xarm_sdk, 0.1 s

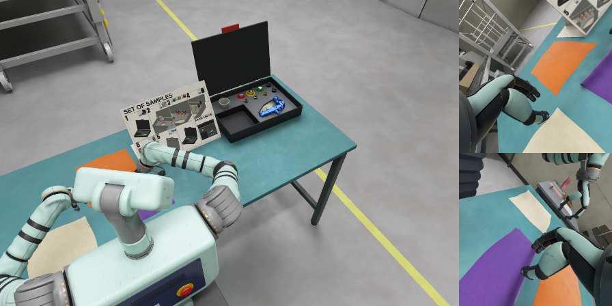R 445 -82 107, 0 1 -100, 5 100 1, 40, tips 12 13 104, 18 66 105, 3 66 105. L 478 143 148, 0 0 -100, -99 15 0, 32, tips 12 -18 104, 18 -62 105, 3 -62 105. Base. Camera -386 -8 1180, 57 -35 -75, -52 -85 0
right.set_servo_cartesian([445.1, -82.0, 106.5, 179.6, -0.2, 177.1])
right.set_gripper_position(420)
right.move_thumb(12.1, 13.3, 104.4)
right.move_index(17.7, 65.7, 105.2)
right.move_middle(3.2, 65.8, 105.4)
left.set_servo_cartesian([478.2, 142.5, 147.7, -179.8, 0.2, -98.7])
left.set_gripper_position(333)
left.move_thumb(12.2, -17.7, 104.4)
left.move_index(17.6, -61.9, 105.4)
left.move_middle(3.5, -61.8, 105.3)
base.move(0.0, 0.0, 0.0)

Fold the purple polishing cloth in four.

right.set_servo_cartesian([447.1, -81.3, 93.0, 179.6, -0.2, 177.1])
right.move_thumb(12.2, 13.1, 104.4)
right.move_index(17.7, 65.1, 105.2)
right.move_middle(3.3, 65.9, 105.4)
left.set_servo_cartesian([479.2, 142.5, 147.2, -179.8, 0.2, -98.7])
left.move_thumb(12.3, -17.9, 104.5)
left.move_middle(3.5, -61.9, 105.3)
base.move(0.3, 0.0, 0.0)
